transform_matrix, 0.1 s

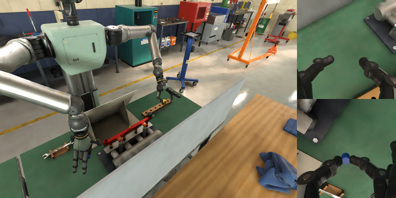R 525 -219 126, 6 -6 -100, 68 -73 8, 10, tips 0 -16 144, 23 82 144, 0 12 145, -23 84 143. L 476 407 143, 71 -22 -67, -48 -85 -23, 44, tips 0 32 145, 23 -99 132, 0 -30 147, -23 -103 129. Base. Camera 1021 -284 833, -58 54 -61, 65 76 5
right matrix: 0.730 0.681 0.061 0.525 0.684 -0.728 -0.055 -0.219 0.007 0.082 -0.997 0.126; gripper: 0.010; thumb: 0.000 -0.016 0.144; index: 0.023 0.082 0.144; middle: 0.000 0.012 0.145; ring: -0.023 0.084 0.143
left matrix: 0.512 -0.481 0.712 0.476 -0.487 -0.845 -0.221 0.407 0.708 -0.234 -0.667 0.143; gripper: 0.044; thumb: 0.000 0.032 0.145; index: 0.023 -0.099 0.132; middle: 0.000 -0.030 0.147; ring: -0.023 -0.103 0.129
base: 0.000 0.000 0.000

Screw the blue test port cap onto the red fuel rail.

right matrix: 0.682 0.729 0.060 0.523 0.731 -0.680 -0.052 -0.180 0.003 0.079 -0.997 0.164; gripper: 0.000; thumb: 0.000 0.000 0.137; index: 0.023 0.081 0.144; middle: 0.000 -0.009 0.135; ring: -0.023 0.090 0.140
left matrix: 0.512 -0.481 0.711 0.476 -0.487 -0.845 -0.221 0.408 0.708 -0.233 -0.667 0.142; index: 0.023 -0.104 0.128
